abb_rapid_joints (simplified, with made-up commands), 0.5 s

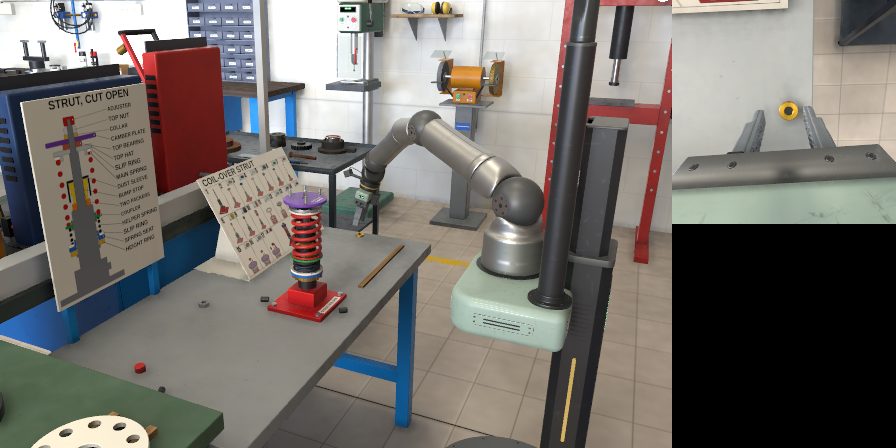R joints 35 68 -10 56 27 48 -58, 631 -430 782, 27 2 -96, 6 -100 0, 46. Torso joints 502. Base. Camera -172 1387 1483, 41 -84 -34, -90 -44 -1
MoveAbsJ [34.6,67.6,-10.1,56.3,27.0,47.7,-58.0], v10, fine, tool0;
g_MoveTo 46.2;
Set_torso [501.8];
Set_base [0.0,0.0,0.0];

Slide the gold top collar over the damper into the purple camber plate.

MoveAbsJ [35.0,68.2,-9.8,55.4,27.1,47.4,-58.4], v20, fine, tool0;
Set_base [0.0,0.1,0.0];
